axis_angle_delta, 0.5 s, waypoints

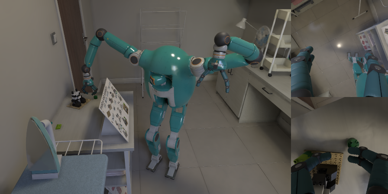R 214 -620 791, 0 1 -100, -27 96 1, 36, tips 0 -27 129, 12 26 130, -12 26 130. L 359 379 1152, 22 0 -97, 0 -100 0, 126, tips 0 75 145, 12 -74 147, -12 -74 147. Base. Camera 1335 498 1618, -77 -40 -49, -46 89 -1

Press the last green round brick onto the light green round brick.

right position: -1.9 3.5 -1.7; rotation: 0.79 0.01 0.61 0.7; gripper: 3.9; thumb: 0.0 0.0 0.0; index: 0.0 0.1 0.0; middle: 0.0 0.1 0.0
left position: 0.0 0.0 0.0; rotation: -0.27 0.93 -0.26 0.4
base: 0.0 0.0 0.0
